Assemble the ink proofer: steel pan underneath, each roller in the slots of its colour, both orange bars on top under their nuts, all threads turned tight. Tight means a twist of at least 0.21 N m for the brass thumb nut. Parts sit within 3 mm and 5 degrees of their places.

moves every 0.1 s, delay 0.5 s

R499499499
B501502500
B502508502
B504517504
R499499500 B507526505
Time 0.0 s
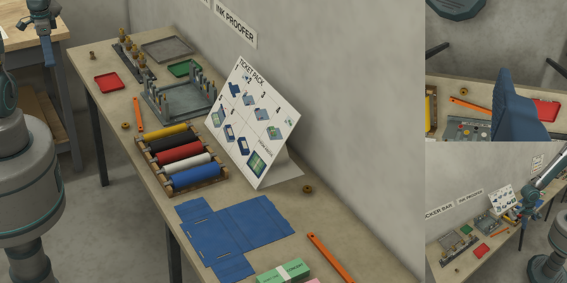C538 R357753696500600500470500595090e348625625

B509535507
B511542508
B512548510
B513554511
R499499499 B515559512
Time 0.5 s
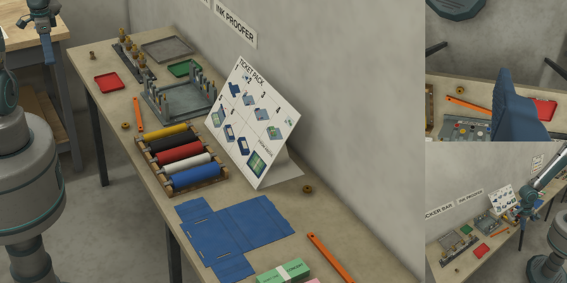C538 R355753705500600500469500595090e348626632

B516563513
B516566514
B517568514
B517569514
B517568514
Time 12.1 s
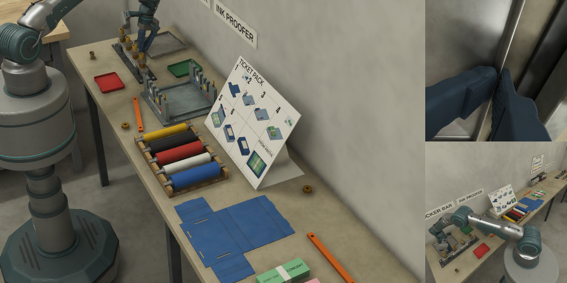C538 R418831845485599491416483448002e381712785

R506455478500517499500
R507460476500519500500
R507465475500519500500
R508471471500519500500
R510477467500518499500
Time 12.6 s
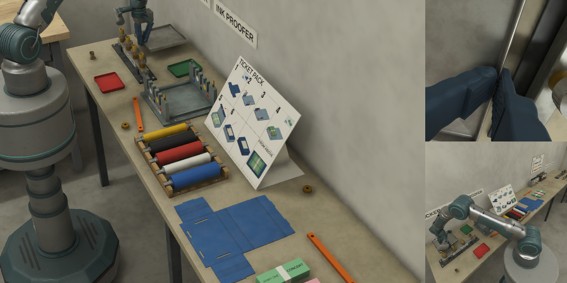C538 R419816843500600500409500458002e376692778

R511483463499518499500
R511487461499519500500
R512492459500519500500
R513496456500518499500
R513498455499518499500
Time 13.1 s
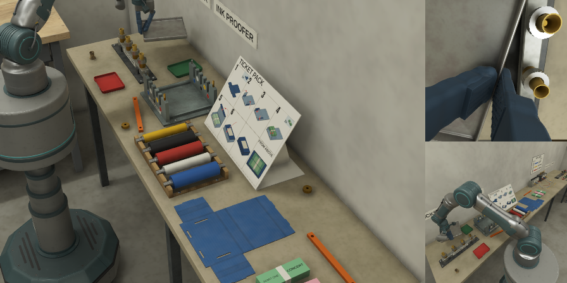C538 R424798829499600501400499492002e375678765

R513498455499519499500
R514498455499519499500
R513499455499518499500
R513499455500518499500
R513500455499519499500
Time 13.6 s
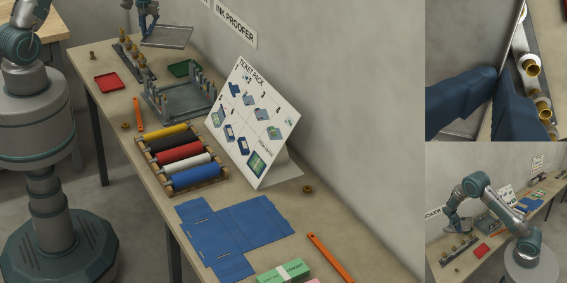C538 R430794807499600501404499527002e378670753

R513500455499519499500
R513501455499518499500
R513502455499518499500
R513502457499518499500
R511502461499517499500
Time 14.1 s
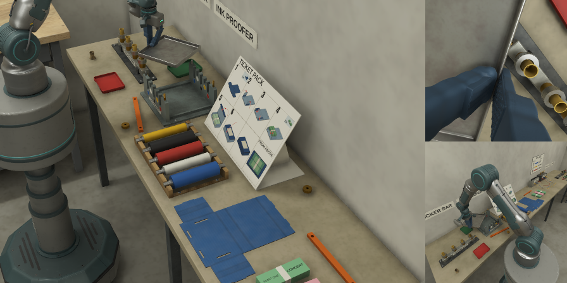C538 R438795783499600501419499559002e381665741

R509501467499514499500
R506500476499510500500
R503499485498506500500
R501499493498503499500
R500498498499501499500
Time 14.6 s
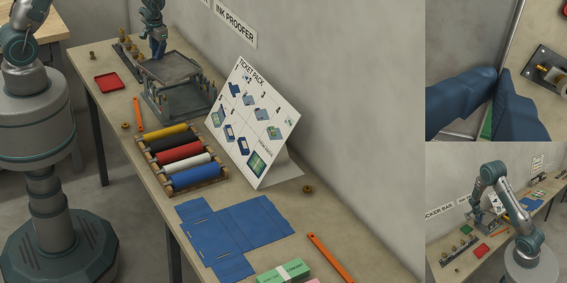C538 R445797760499600501445499583002e385664730

R499498500
hold
hold
hold
hold
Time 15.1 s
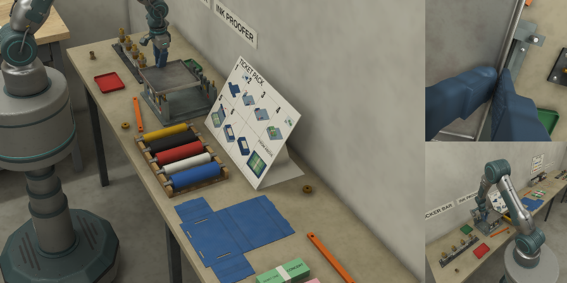C538 R448798750500600501457499590002e386664727

R498498501
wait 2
R499498500499500499500
hold
R502499503
R506499508499500500500
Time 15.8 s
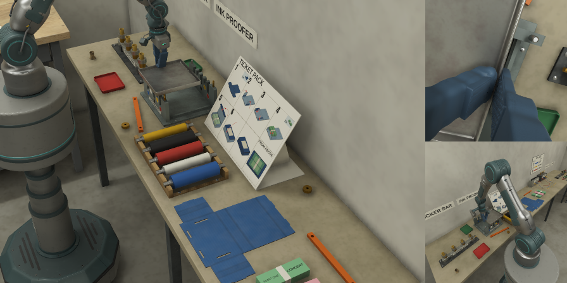C538 R447797751500600501457499590002e386664727

R511499515
R516499522
R516503522
R513509517
R508514510
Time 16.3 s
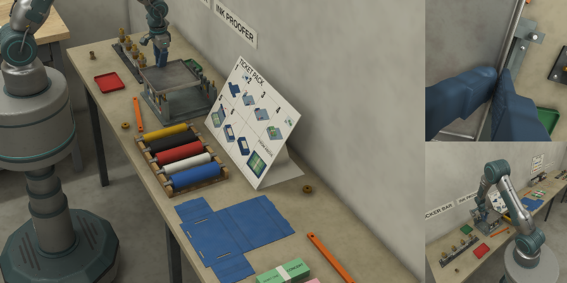C538 R449798753500600500457500590002e387665728

R503517504
R499517500
R499514499
R499514499
R499517499501500500500
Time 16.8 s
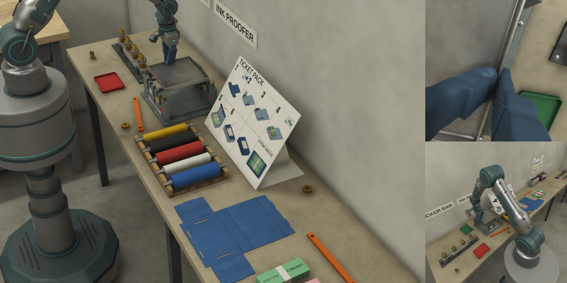C538 R457803762499600500457500590002e393672734

R499523499502500501500
R499528499503500501500
R499527500503500501500
R499521500502501501500
R499514500501501500500
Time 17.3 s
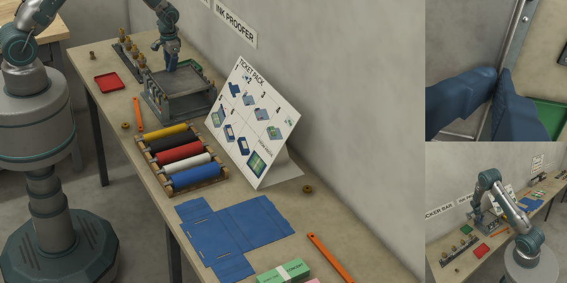C538 R456813762499600502457498590002e397677736

R499509500
R498505500
hold
hold
R499500499500500500510
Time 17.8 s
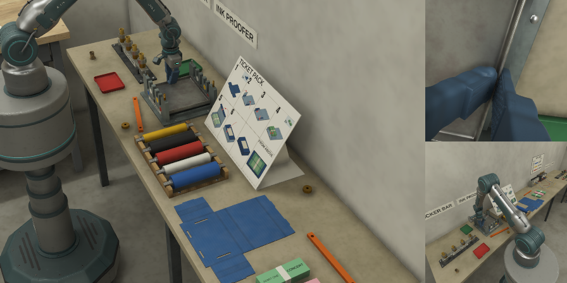C538 R456826762497600506457493590002e404685736

R499500499500500500506
hold
hold
hold
hold
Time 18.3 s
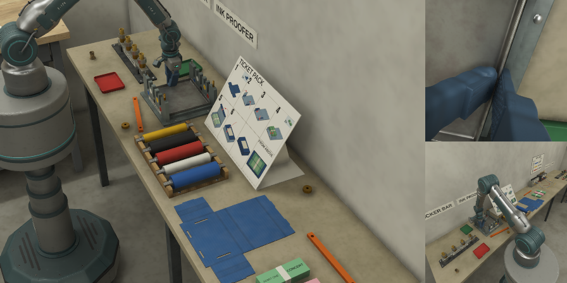C538 R456827762497600507458492590002e405686737

hold
hold
hold
hold
R499492500500500500540
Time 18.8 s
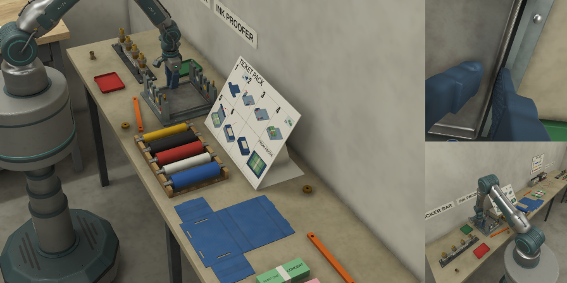C538 R456827762497600507458493590012e405686737

R498483499500500500540
R498471493499500500540
R497464485499500500539
R496464472498500499500
R495467459497499499500
R495469453497500499500
R494470452496500499500
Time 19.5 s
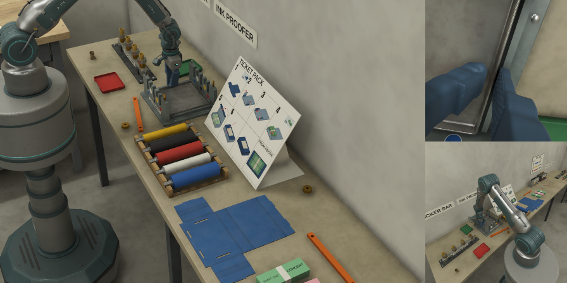C538 R456822762497600507458493590028e402681735

R493472451496500498500
R493476450496500498500
R494482447496500499500
R494488446496500499500
R493494445496500499500
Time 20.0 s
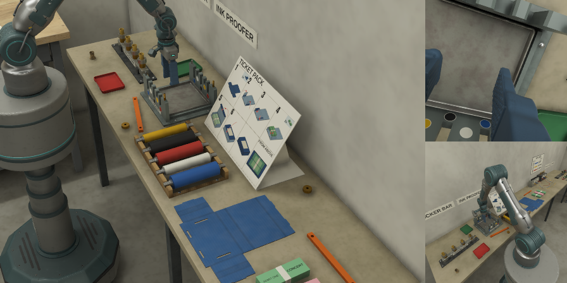C538 R454804743499600503457497590057e392668723

R493499444495500499500
R493503444495500498500
R493505445496500498500
R493506445496500499500
R493508446496500499500
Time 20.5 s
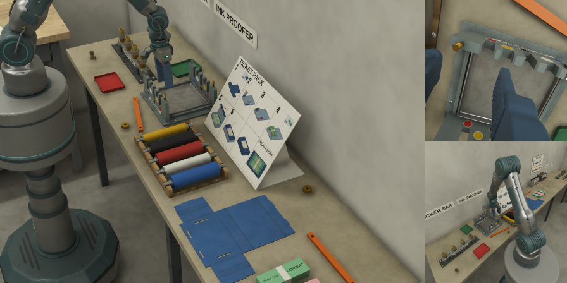C538 R451795715502600497457504590057e385660710

R494508451496500498500
R494506458496500498500
R495504469
R497503480
R499501491
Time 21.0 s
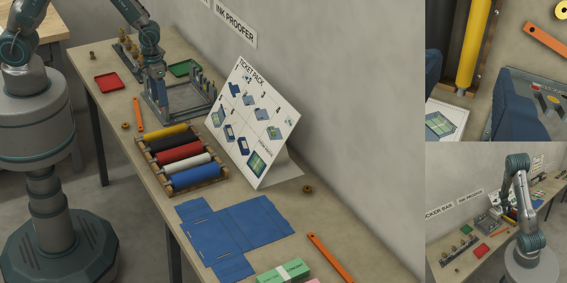C538 R448797685505599490458511590057e384660697

hold
R498499500499500500500
R498499500
hold
R500500501
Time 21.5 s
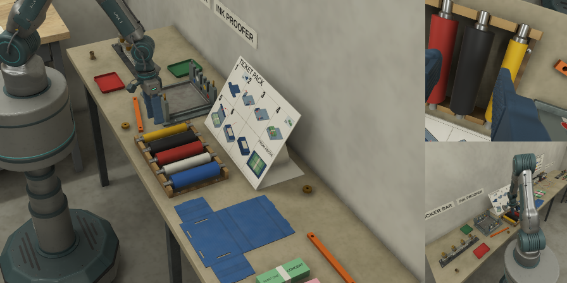C538 R446800668507599487458515589057e385661691

R505504502499500499500
R511511503
R520520505498500499500
R525527506498500499500
R522532504498500499500
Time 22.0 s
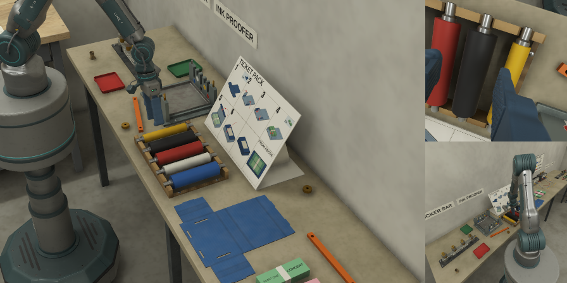C538 R446801667506599486458515589057e385661691

R515533500
R507529498
R503524497
R500518497
R500512498
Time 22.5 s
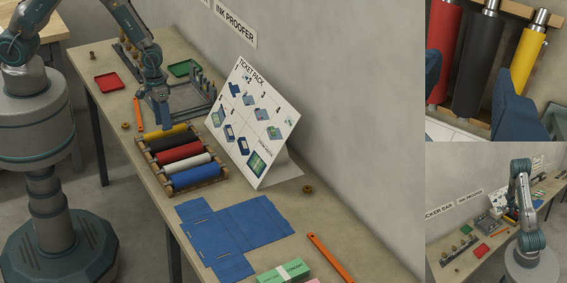C538 R455811669507598483458518589057e398672691

R499505499
hold
hold
hold
R499499501500500499460
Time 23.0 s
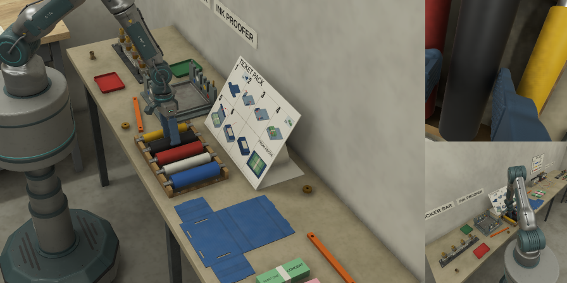C538 R459826668507598483458519589057e406681689

R499499501500500499460
R499499500500500500460
R498498500500500500460
R498499501500500500490
R498499501500500500490
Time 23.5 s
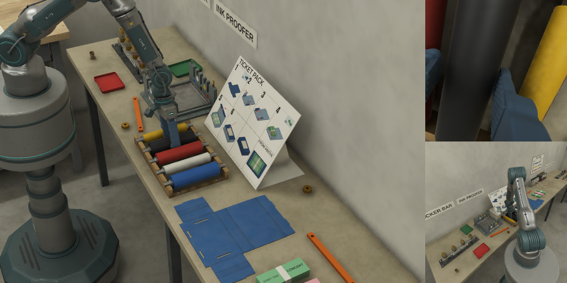C538 R459826668508598483458519589057e406681689

R498499501500500500490
hold
hold
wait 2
R498498500
R499497500
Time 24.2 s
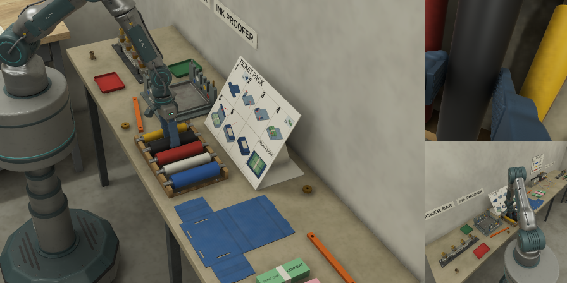C538 R459826668509598483458519589050e406681689

R500492498
R500485497
R500474499
R500464504
R500460518500500501500
R500461531501499501500
R501462539502499501500
R501463542503500501500
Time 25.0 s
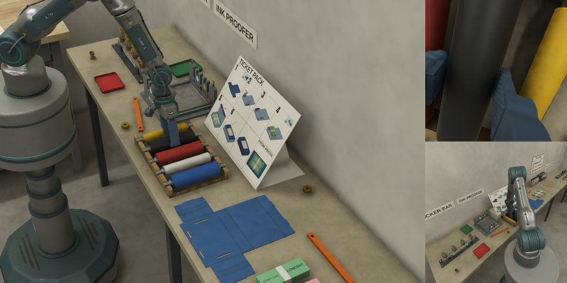C538 R459823667508598483458518589050e403678689

R501466544503500501500
R501471547503500501500
R502477550503500501500
R502482552503500501500
R502487554503500501500
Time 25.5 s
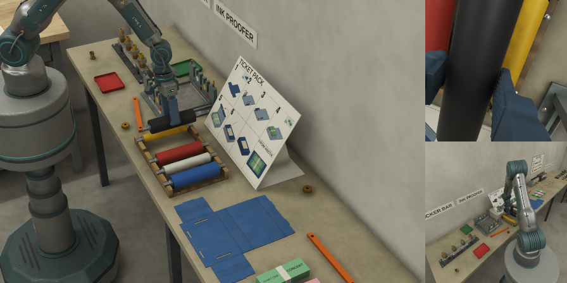C538 R460804680507599485457516589050e393666698

R502491555503500501500
R502495555502499501500
R501499555503499501500
R501504554503500501500
R501509551503500501500
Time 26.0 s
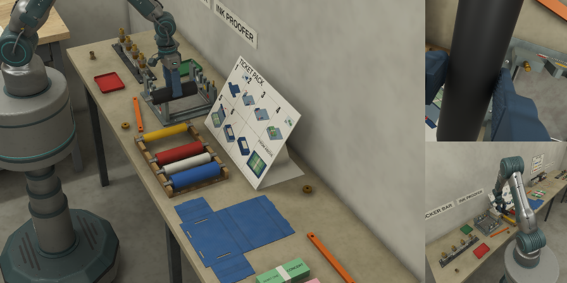C538 R461792706504600491457510590050e389663710

R501516542503500501500
R501521531503500500500
R500520517502500500500
R499514507501500500500
R499506501
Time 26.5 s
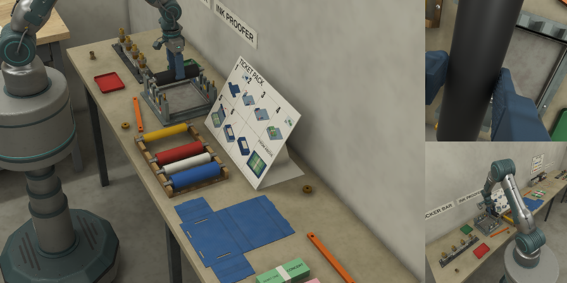C538 R463793738501600496457504590050e392667722

hold
hold
hold
R499502500
R499507500500501499500
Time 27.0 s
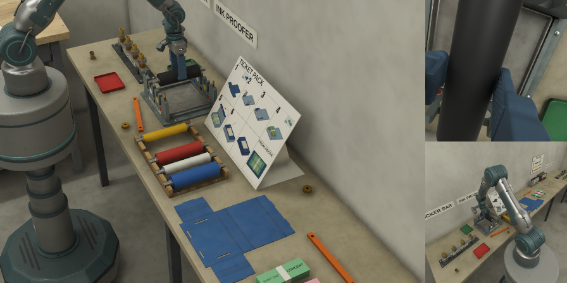C538 R463803747500600500457500590050e397673726

R499508500
R499507499
R499510499
R499514500
R499517500
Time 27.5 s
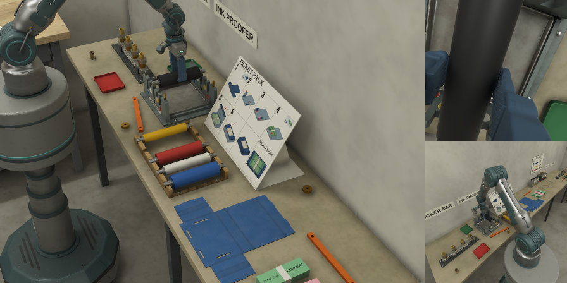C538 R463805747500600500457500590050e398674727

R499518500
R499514500
R498508500
R499502500
hold
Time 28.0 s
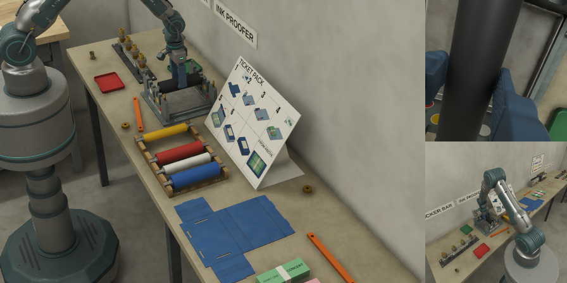C538 R464814746500600500457500590050e402678728

R499498500
hold
R499499500500500500510
R499499500500500500505
hold
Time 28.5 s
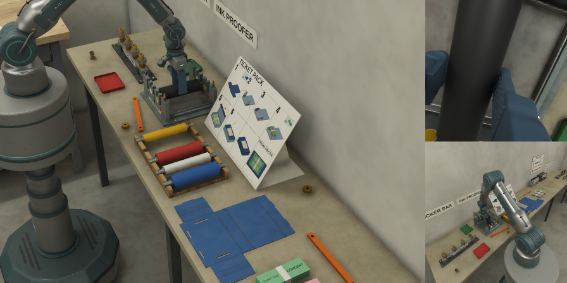C538 R463818746500600500457500590050e404681729

hold
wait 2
R498499500
R498498500
R498492500
R499483500
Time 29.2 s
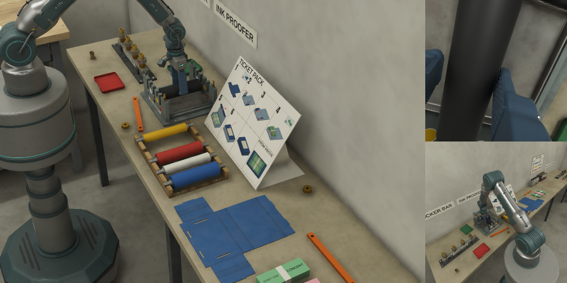C538 R464818746500600500457500590056e404681729

R499473499
R498467495
R497465482
R496467468
R496474457
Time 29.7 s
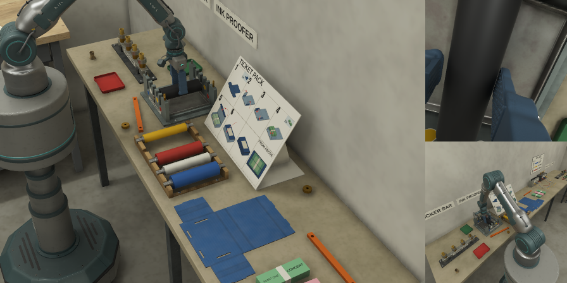C538 R463817746500600500457500590056e402679728

R495482452
R495489450
R495492449
R495495449
R495497449
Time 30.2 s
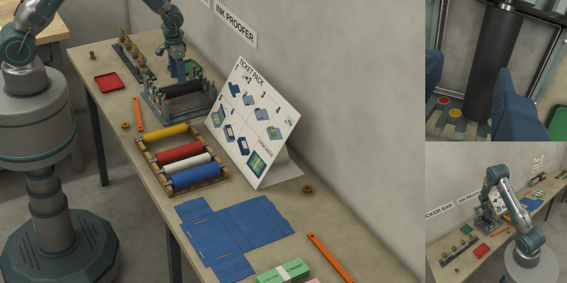C538 R462799734501600500457500590056e394668719

R494499449
R494499449
R494500449
R495500449
R495501449
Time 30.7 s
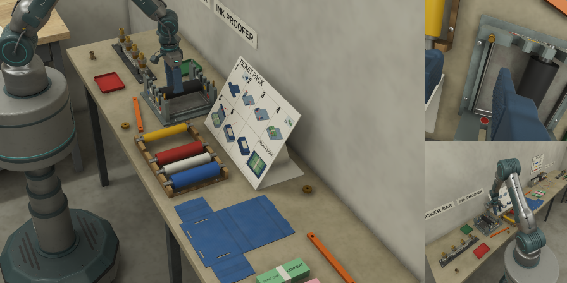C538 R460796706501600501457500590056e391665706

R494502449
R494502449
R495502451
R495502456
R496502463499499500500
